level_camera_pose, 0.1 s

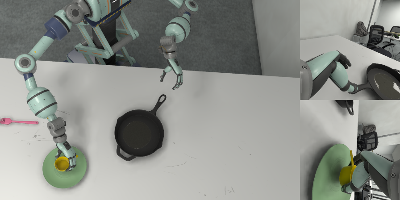R -281 1638 370, -33 77 -55, 86 1 -51, 60, tips 15 6 124, 21 81 125, 4 82 125, -12 82 121. L 237 1491 771, -33 78 -53, -85 0 53, 62, tips 15 -8 124, 21 -85 126, 4 -85 126, -12 -86 122. Camera 1685, 9 91 41, 100 -9 0
R430910342467577445586501449060t500500500i500500500m500500500r500500500 L559873443467578447415500553062t500500500i500500500m500500500r500500500

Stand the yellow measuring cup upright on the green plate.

R430909342467577445586501449045t498514500i499498500m501494499r500496500
